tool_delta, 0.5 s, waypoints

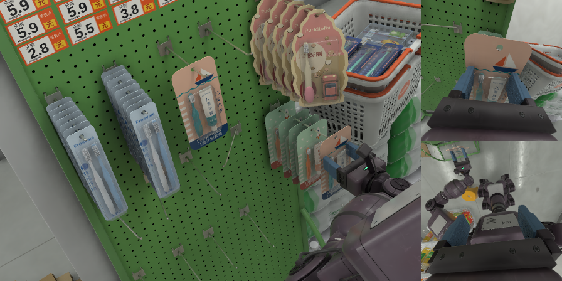R 400 366 847, 0 100 0, 86 0 52, 94. L 157 860 887, -54 -1 84, 84 0 54, 63. Camera 1721, -12 64 76, 98 18 0

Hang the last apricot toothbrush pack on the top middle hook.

R500500500 L566438468499501500495
